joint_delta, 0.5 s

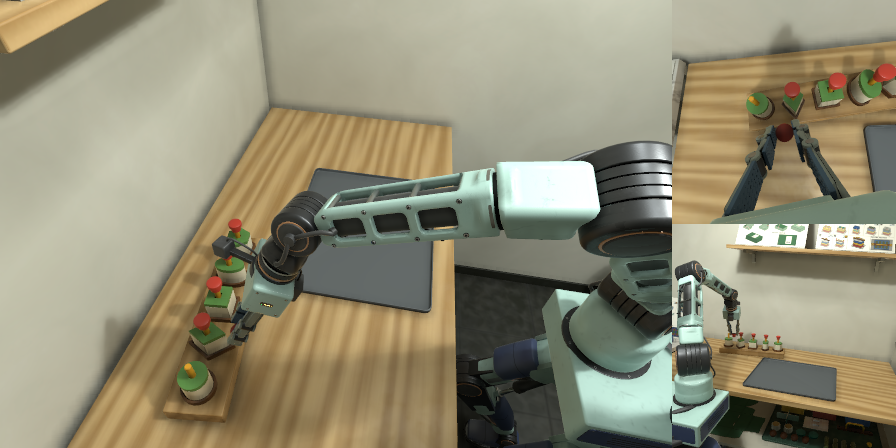R joints -37 37 -38 86 -144 -42 -25, 683 137 983, 43 10 -90, 22 -98 -1, 28. Torso joints 301. Base. Camera 454 461 1606, 13 -69 -71, -98 -20 1

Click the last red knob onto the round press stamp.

R478577484357492438592472 B500500500
